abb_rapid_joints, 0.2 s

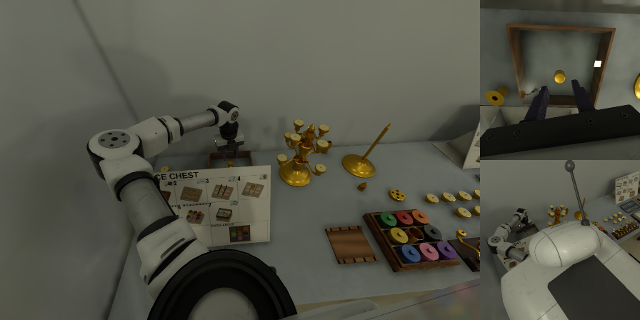R joints -36 97 103 92 83 77 118, 783 -85 122, -1 0 -100, 13 -99 0, 42. Torso joints 687. Base. Head -12 48. Camera 247 -16 697, 65 -14 -74, -21 -98 0
MoveAbsJ [-35.5,97.1,103.1,91.6,82.9,77.1,117.9], vmax, fine, tool0;
g_MoveTo 41.9;
Set_torso [686.9];
Set_base [0.0,0.0,0.0];
Set_head [-11.9,48.1];

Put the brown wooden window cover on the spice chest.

MoveAbsJ [-35.5,97.1,103.1,91.5,82.7,77.2,118.4], vmax, fine, tool0;
